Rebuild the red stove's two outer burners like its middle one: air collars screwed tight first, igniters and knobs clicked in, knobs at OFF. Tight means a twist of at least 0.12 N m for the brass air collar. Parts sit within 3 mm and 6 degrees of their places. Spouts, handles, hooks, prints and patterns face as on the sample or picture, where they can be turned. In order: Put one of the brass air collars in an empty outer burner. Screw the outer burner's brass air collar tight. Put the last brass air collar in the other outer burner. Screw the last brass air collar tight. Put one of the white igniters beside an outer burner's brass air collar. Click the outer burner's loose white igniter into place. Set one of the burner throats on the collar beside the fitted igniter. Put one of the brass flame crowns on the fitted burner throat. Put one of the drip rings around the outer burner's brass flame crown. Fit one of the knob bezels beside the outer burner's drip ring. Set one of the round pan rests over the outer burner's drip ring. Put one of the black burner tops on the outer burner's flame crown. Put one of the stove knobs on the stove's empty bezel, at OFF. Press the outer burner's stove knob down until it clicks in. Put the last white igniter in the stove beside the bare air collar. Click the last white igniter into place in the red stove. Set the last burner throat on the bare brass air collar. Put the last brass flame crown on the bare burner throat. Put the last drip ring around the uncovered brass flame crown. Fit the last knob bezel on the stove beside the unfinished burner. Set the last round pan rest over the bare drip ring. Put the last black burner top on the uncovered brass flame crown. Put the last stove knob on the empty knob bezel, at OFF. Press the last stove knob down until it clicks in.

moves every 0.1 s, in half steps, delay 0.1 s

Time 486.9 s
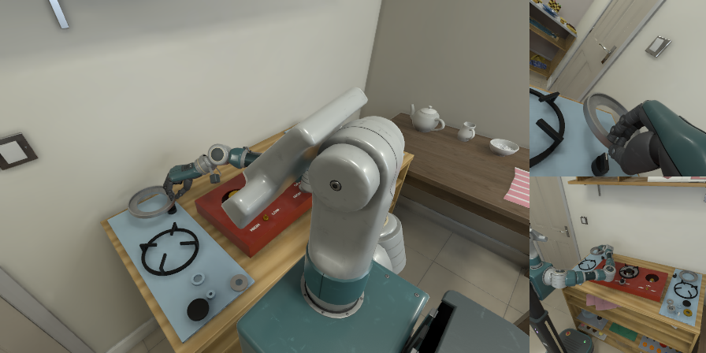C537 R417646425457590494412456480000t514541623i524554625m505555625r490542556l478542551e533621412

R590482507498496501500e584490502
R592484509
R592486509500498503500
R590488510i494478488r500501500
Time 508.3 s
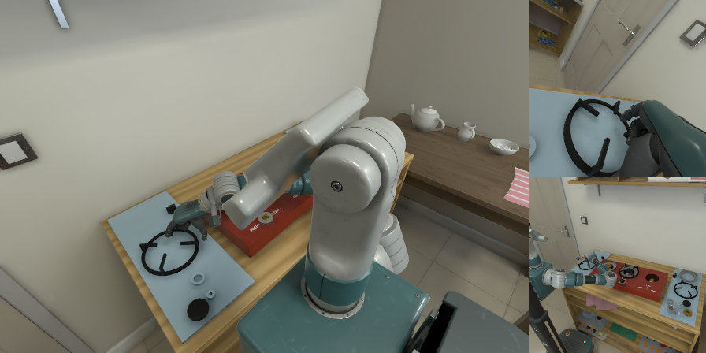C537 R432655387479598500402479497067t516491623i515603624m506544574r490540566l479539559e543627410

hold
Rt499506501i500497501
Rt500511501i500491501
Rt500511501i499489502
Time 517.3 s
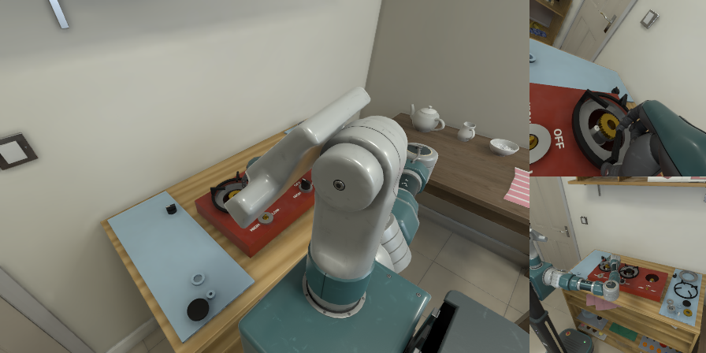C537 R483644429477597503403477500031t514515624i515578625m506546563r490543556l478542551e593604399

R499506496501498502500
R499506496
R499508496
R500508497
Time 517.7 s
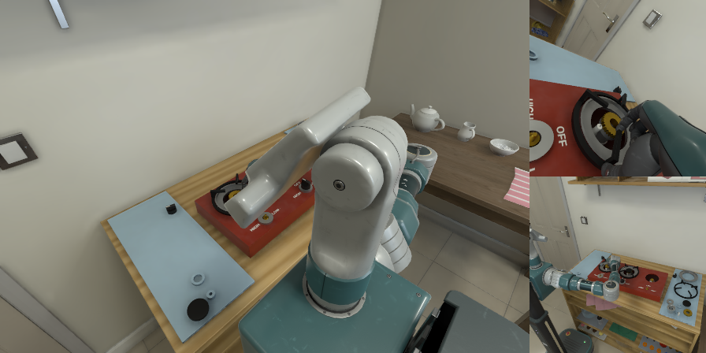C537 R483646429477597503403477499031t514515624i515578625m506546563r490543556l478542551e593604399

R500506497
R499504496
R499502496
hold
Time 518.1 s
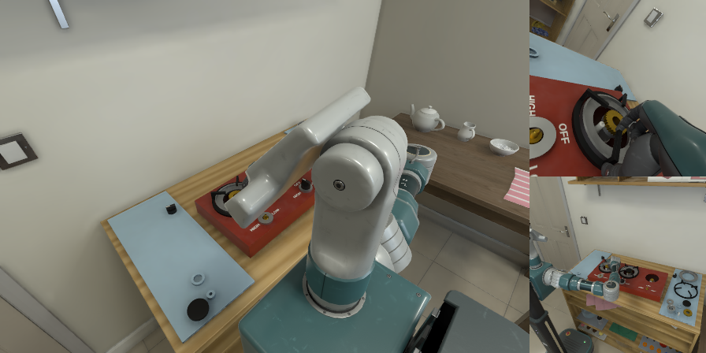C537 R483648429477597503403477499031t514515624i515578625m506546563r490543556l478542551e593605399

R500500497
hold
Rt503522496
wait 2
R499498496501502502500
R498498497501504502500
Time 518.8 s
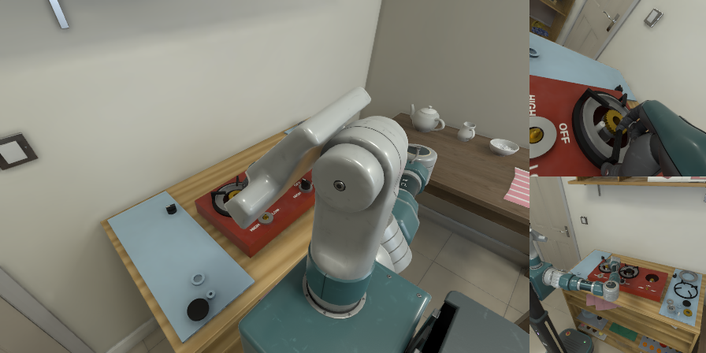C537 R483648429477597504403477499031t515515624i515578625m506546563r490543556l478542551e593605399

R498498497500504500500
R499498498500504500500
hold
hold
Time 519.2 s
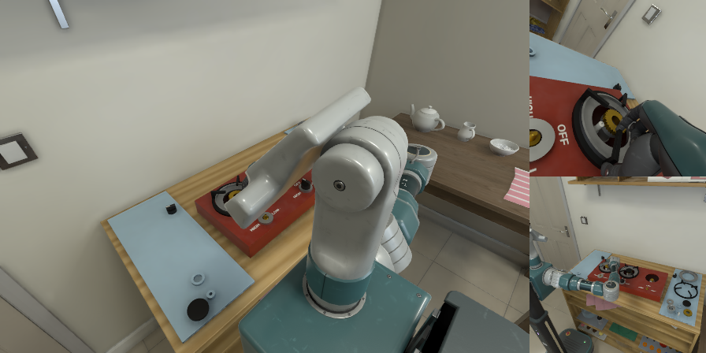C537 R483648429477597504403477502031t515515624i515578625m506546563r490543556l478542551e593605399

hold
R499500496t501511499i501488499
Rt499500500i500499500
Rt500499500i500501500
Rt500499500i500501500
Rt500498500i500502500
Rt500497500i500502500
Rt500496500i500504500
Ri500502500m500499502r500499502l500499501
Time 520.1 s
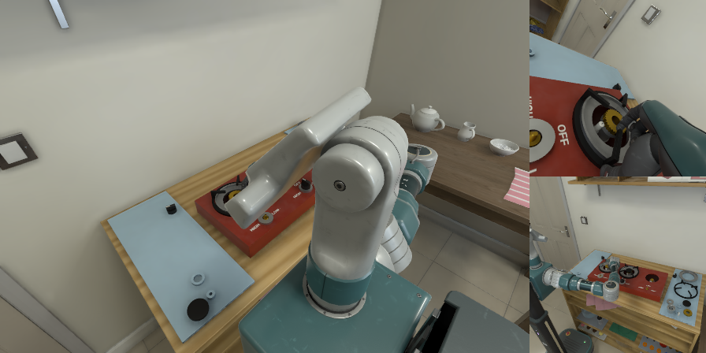C537 R483649429477597504403477502037t515511624i515581625m506546563r490543556l478542551e593605399

Rt500499500m500499505r500498504l500498504
Rm500500506r500499503l501497504
R500492497m500500506r500499506l501499505
R500480497m500500506r500499505
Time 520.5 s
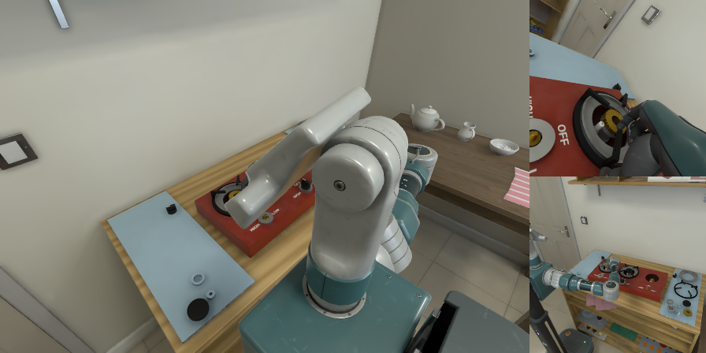C537 R483648429477597504403477502039t515509624i515583625m506545568r490541559l478539554e593605399

R499464496m500499505r500500504l500500503
R498448494r500500502
R493450482m500499502r500500502l500500502
R485464458499498498500
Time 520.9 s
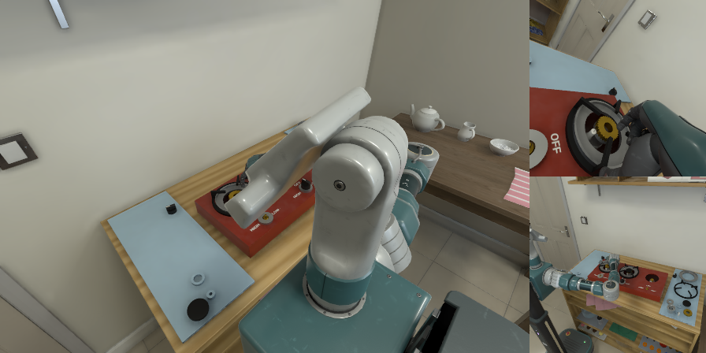C537 R483640428477597505403477502039t515510624i515583625m506544574r490541564l478539558e593604399

R474480432499494496500
R464492411501490494500l501500501
R460502399499488493500e471512518
R459508397499488493500e463514522
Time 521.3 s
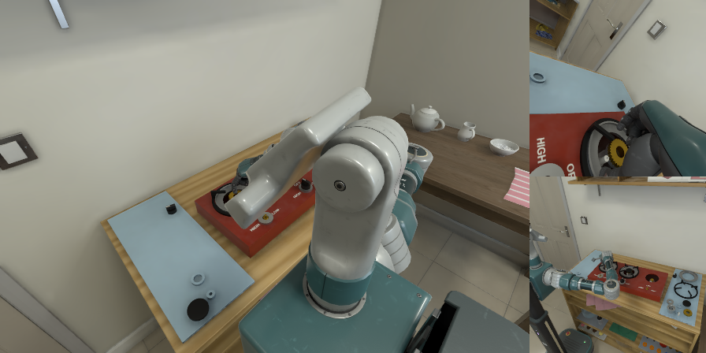C537 R477637413480598503402480497039t515510624i515583625m506543574r490541566l479539559e590605401

R459512397499488493500
R460516396499488493500
R462518398499488493500
R462520398499488493500
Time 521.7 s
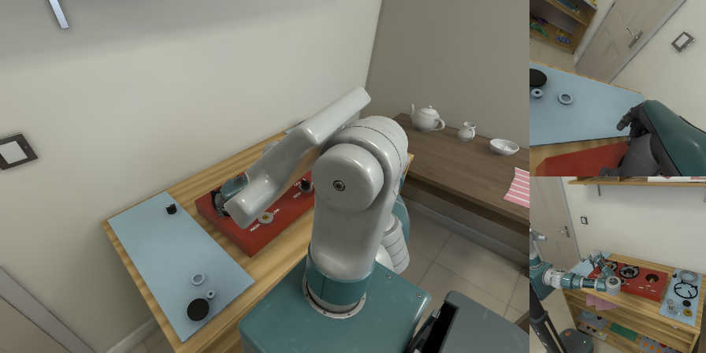C537 R468640391485599501402486488039t515510624i515583625m506543574r490541566l479539560e579610407

R460522399501488492500
R460524399501488492500
R460526399501488494500
R463530399501488494500e403532503
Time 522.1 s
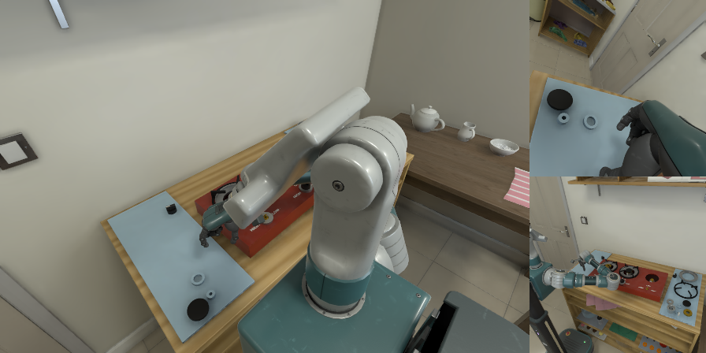C537 R459645369491600500403492479039t515510624i515583625m506543574r490541566l479539560e560618411

R464534401501488492500
R464536403501488492500
R466540409501488494500
R469544420502490496500
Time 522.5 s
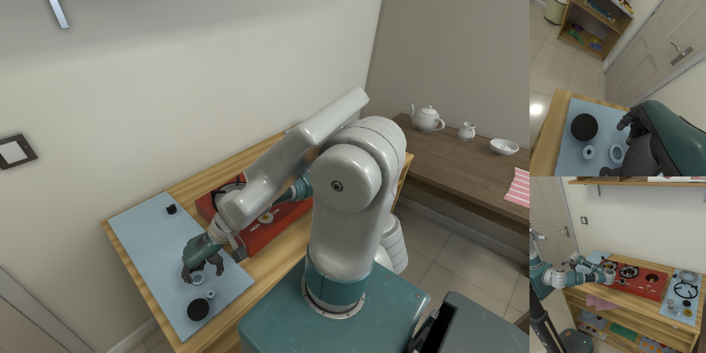C537 R451653348497600500405497470039t515510624i515583625m506543574r490541566l479539560e537625410

R478542441500494497500
R488534466
R496522485500500500500
hold
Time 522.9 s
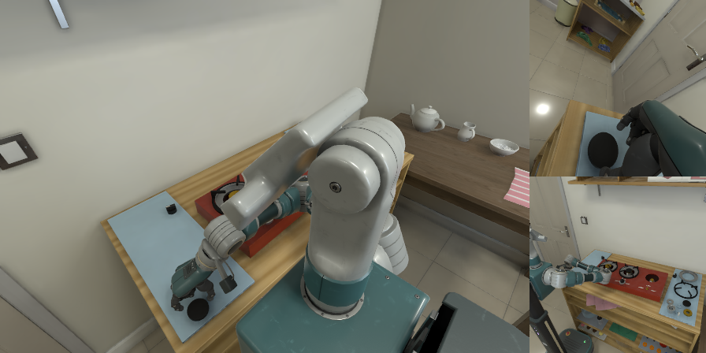C537 R447661338499600501406499467039t515510624i515583625m506543574r490541566l479539560e524633405

hold
hold
R500502497t500496500i500504500
R500506497
R500508497i500504500
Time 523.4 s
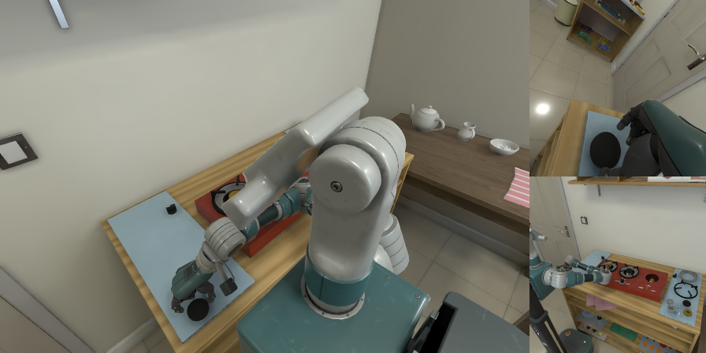C537 R447663338499600501406499467041t515508624i515585625m506543574r490541566l479539560e524634405

R500508497
R502510496
R502512496
R500512497
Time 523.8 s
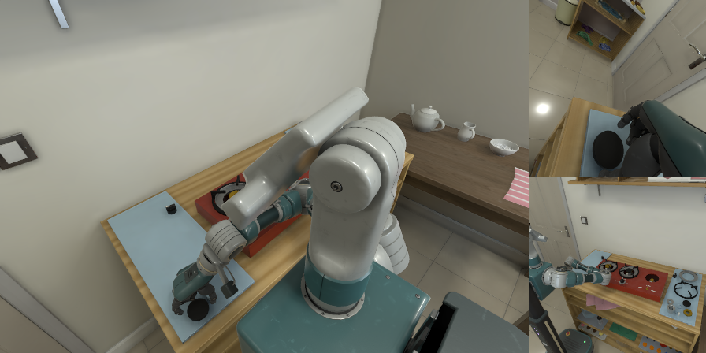C537 R448665338499600501406499467045t515506624i515588625m506543574r490541566l479539560e525635405

R499510498
R500510497
R500510497
R500506497
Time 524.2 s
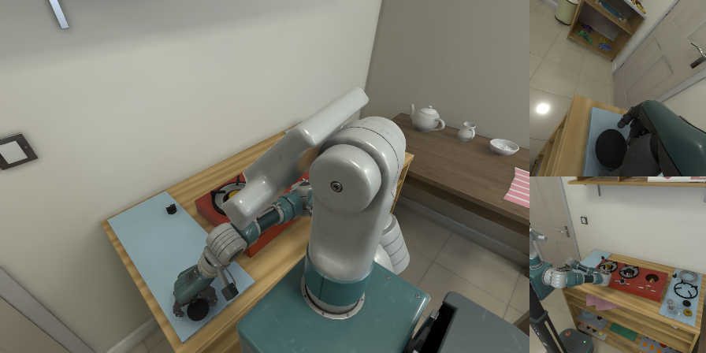C537 R448667337499600501406499467045t515506624i515588625m506543574r490541566l479539560e526636404

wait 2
Rt500503500i500498500
Rt500505500i500496500
Rt500505500i500495500
Rt500505500i500496500
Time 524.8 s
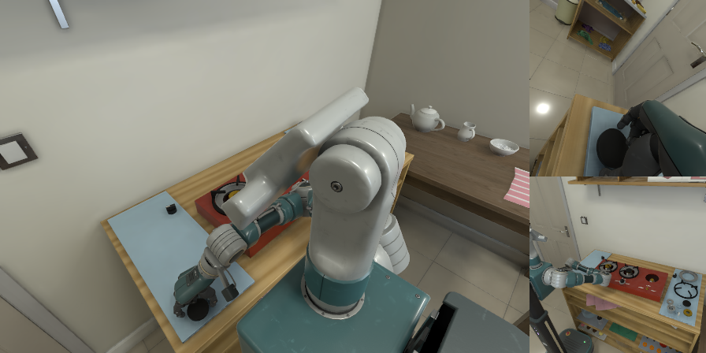C537 R448668338499600501406499467040t515509624i515585625m506543574r490541566l479539560e526636404

Rt500504500i500495500
Ri500495500
Rt500503500i500495500
Rt500501500i500498500
Rt501507499i501493499m500500498r500500499l500500499
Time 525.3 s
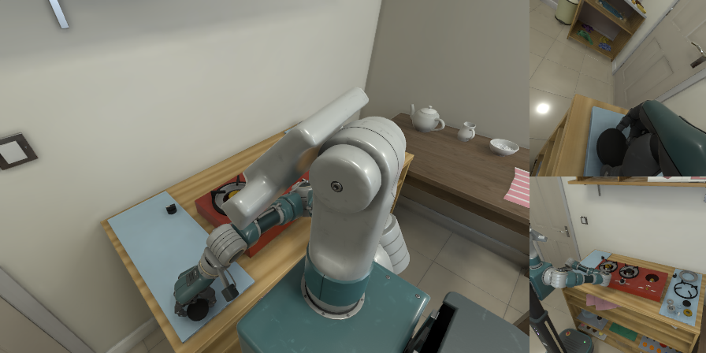C537 R448668338499600501406499467034t515512624i515580626m506543574r490541566l479539560e526636404

Rt501513499i501488499m500500497r500500497l500500497
Rt501514498i501486498m500500497l501500497
R500488497t501516498i502485498m500500497r500500497
R500474500i502485498m500500497r500500497l501501498
R502452509500498500500i502484498m500500497l500500498
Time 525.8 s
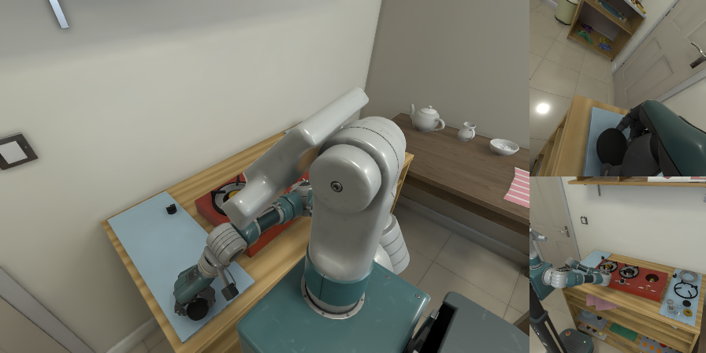C537 R448666338499600501406499467032t515514624i515579625m506543570r490540562l479539557e526636404

R506434523500494500500m500500497r500500497l500500498
R512432550502492499500m500500497l500500498
R515438570502490499500m500500497r500501497l500501498
R517448586500488500500
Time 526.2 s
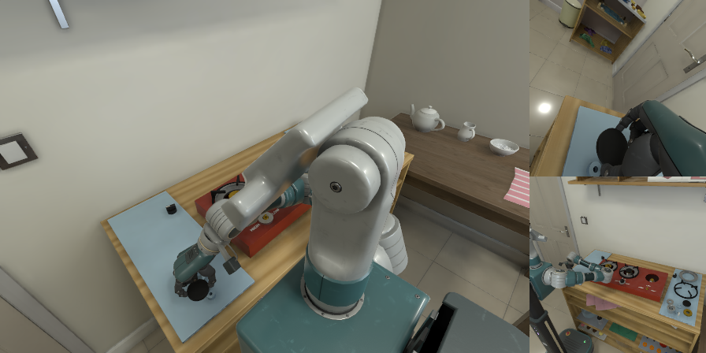C537 R449653346499600501407500463032t515514624i515579626m506543567r490540559l479540554e528628408

R518456590500488500500m500500497r500501498l500501498
R519466595500488500500e572464514
R519472595500488500500e569468509
R521474596500490500500m500502499r499501499l500501499
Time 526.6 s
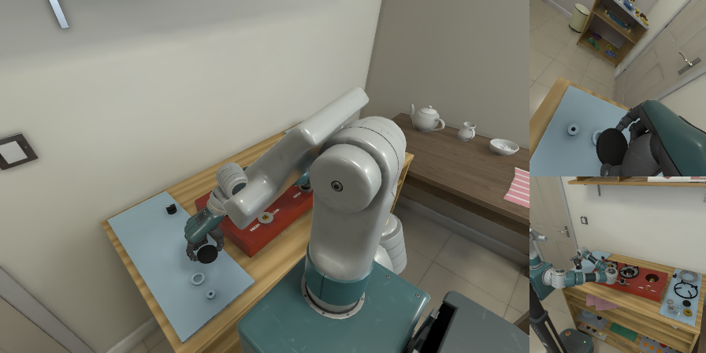C537 R454644367499600501411499454032t515514624i515579626m506543563r490541557l478541552e543619413

R521478596500488500500
R519482597500488500500
R520486599502488499500
R522488598502488499500
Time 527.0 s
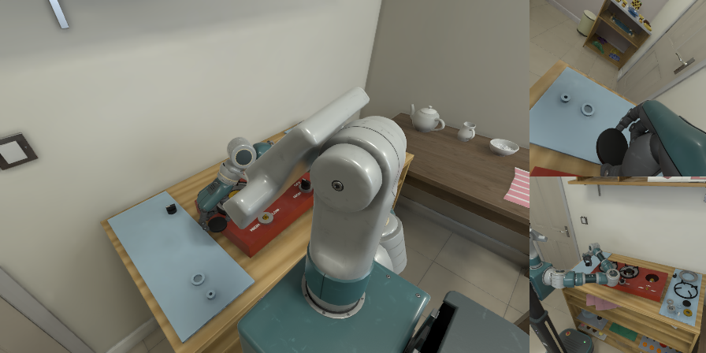C537 R458640389499600500415499447033t515514624i515579626m506545563r490542556l478542551e554615413

R522490598502488499500
R522494598502488499500
R519496597501488502500
R518502593501490502500
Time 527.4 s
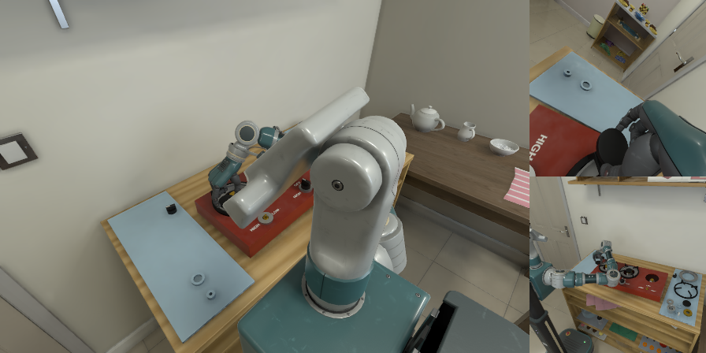C537 R463638411499600500420499439033t515514624i515579626m506545563r490542556l478542551e557614413

R518506583502492499500
R513514561
R509522537502498499500e496498501
R504526515
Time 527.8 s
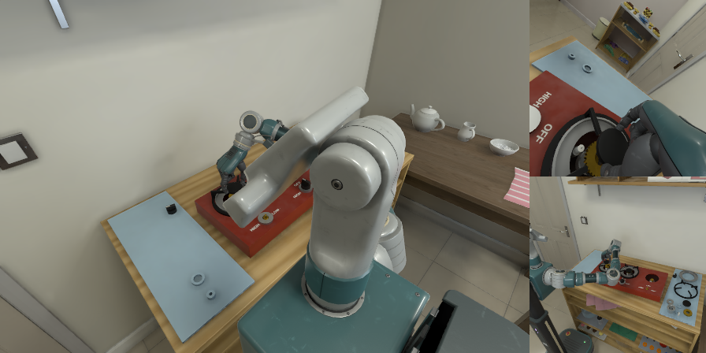C537 R467641427499600500423499436033t515514624i515579626m506545563r490542556l478542551e554614413

R501522502
R499516496
hold
hold
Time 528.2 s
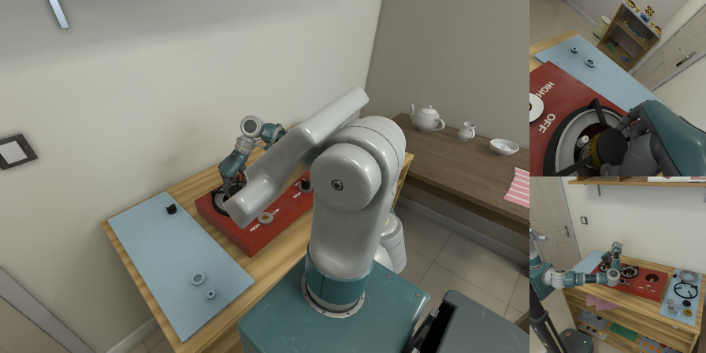C537 R467645429499600500424500435033t515514624i515579626m506545563r490542556l478542551e554614413

hold
R500500497
R500502497
R502504499
R502506499
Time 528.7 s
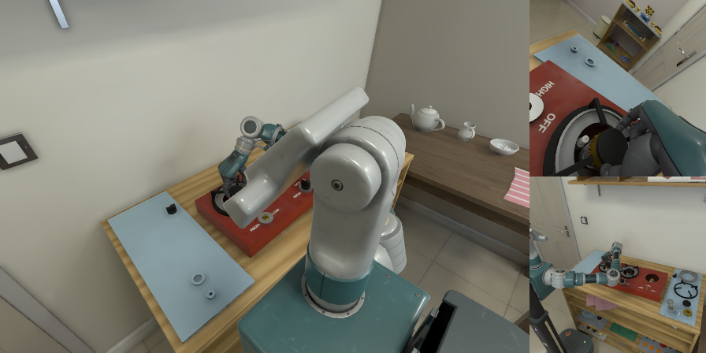C537 R467646429499600500424500435033t515514624i515579626m506545563r490542556l478542551e554615413

R502508496
R502508496
R500508497
R500508497
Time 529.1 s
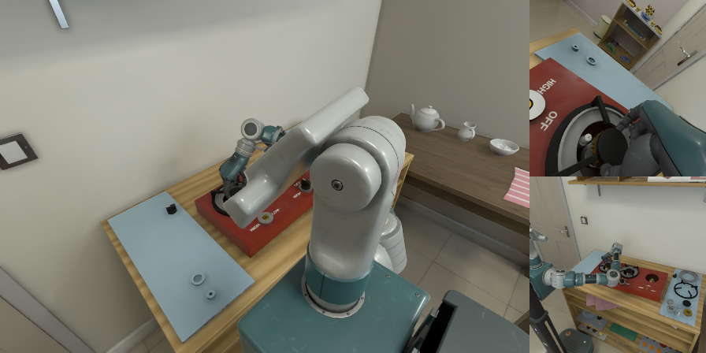C537 R467648429499600500424500435033t515514624i515579626m506545563r490542556l478542551e555615413

R499506496
R500506497
R500504497
hold
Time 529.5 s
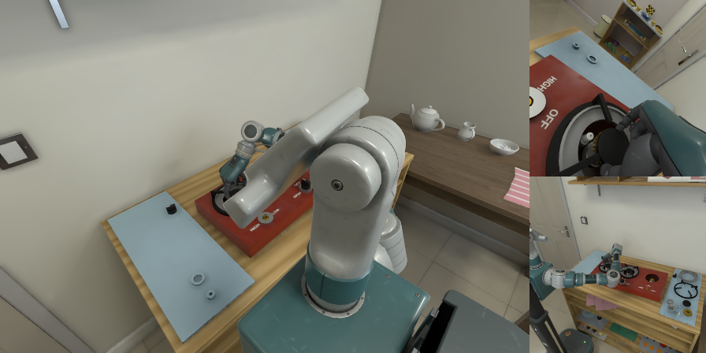C537 R467649429499600500424500435033t515514624i515579626m506545563r490542556l478542551e555616413

hold
Rt500508499i500492499
Rt500499500i500499500
Ri500501500
Rt500499500i500502500
Rt500499500i500502500
Rt500498500i500503500
Rt500495500i500505500m500499504r500500502l501498502
Rt500496500m500498507r500498506l500499502
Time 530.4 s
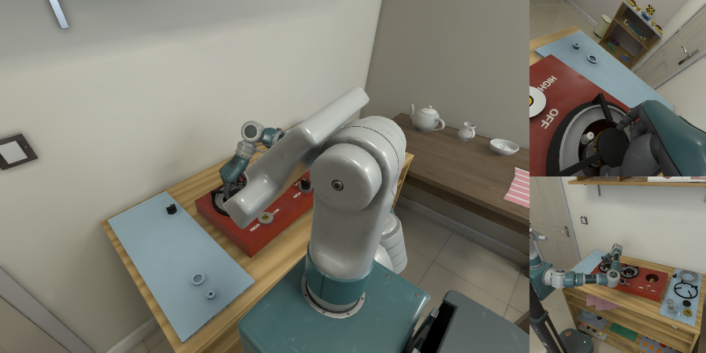C537 R467650429499600500424500435037t515511624i515582626m506545563r490542556l478542551e555616413

Rt500498500m500498507l501498506
Rm500499507r500499503l500500504
R500492497m500500505r500500502l500499502
R500482497r500500502l500500502
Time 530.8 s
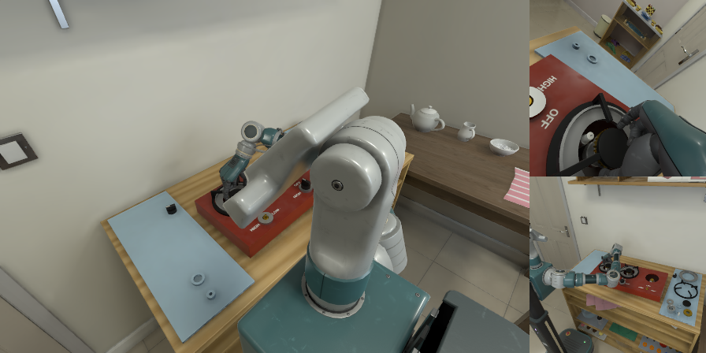C537 R467650429499600500424500435042t515508624i515586625m506543571r490540562l478540556e555616413

R498464497
R496446498r500500502
R486442501500506500500r500500502l501500501
R467454503500516500500l501500501
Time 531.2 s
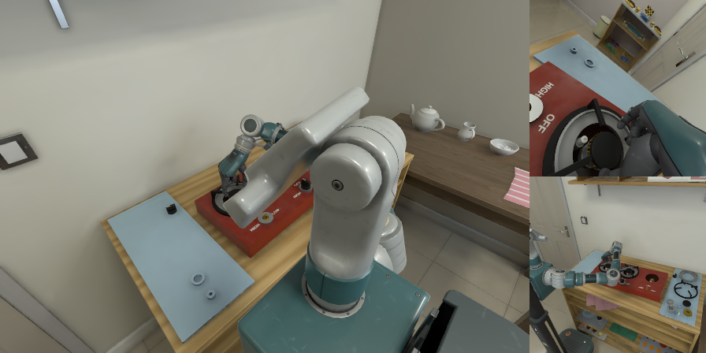C537 R467642429499600501424500435042t515508624i515586625m506543574r490540564l478540558e554614413

R449470507500524500500
R439484510500532500500r500500501l500499501
R435494511502534499500
R435500511503534500500e463490502
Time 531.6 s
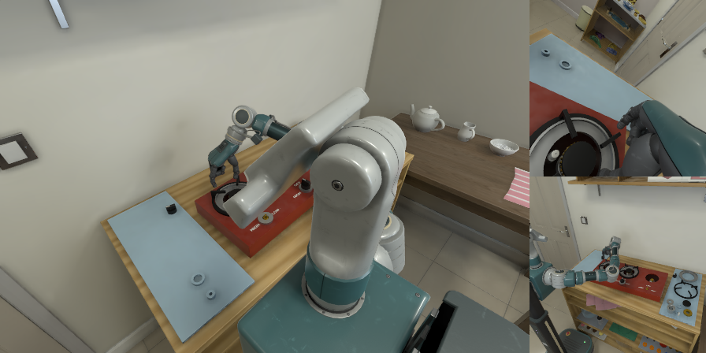C537 R457635431499600500414499449042t515508624i515586625m506543574r490540566l479539559e546611414

R435506511501536502500
R436508513501536502500
R435512511501536502500
R435514511500536500500
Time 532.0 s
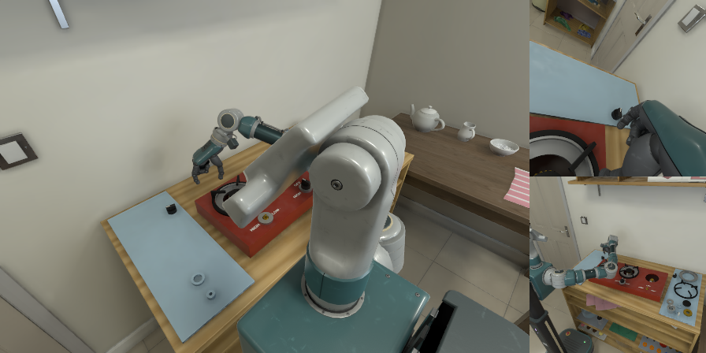C537 R442637435500600501403500474042t515508624i515586625m506543574r490540566l478539560e538610414

R436516510500534500500
R436520510503534500500
R439522510503536500500
R439522510501536502500
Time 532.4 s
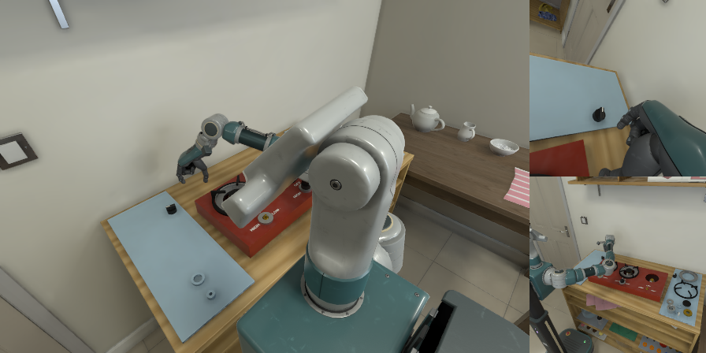C537 R428640438500600500400500500042t515508624i515586625m506543574r490540566l478539560e527610413

R439524510501534502500
R439526510502534499500
R442530511502536499500
R443532509501536502500
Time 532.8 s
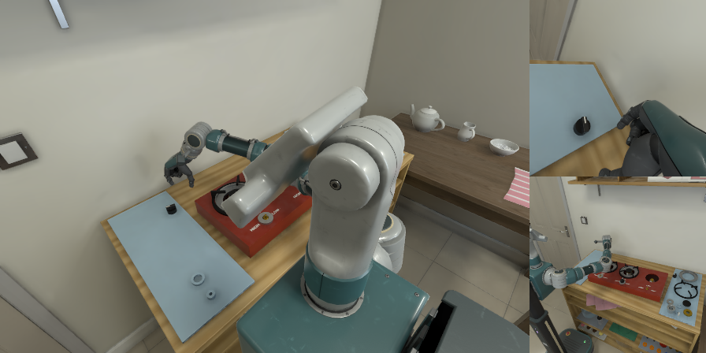C537 R415646441500600500404500527042t515508624i515586625m506543574r490540566l478539560e515610409

R448538508501532502500
R452542507502530499500
R464540503502522499500
R480532501503512500500
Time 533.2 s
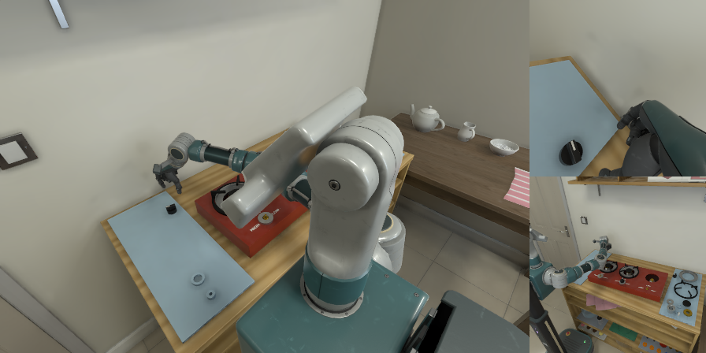C537 R403654444500600500413500550042t515508624i515586625m506543574r490540566l478539560e501611403

R494522499
hold
R502500496500500500500
hold
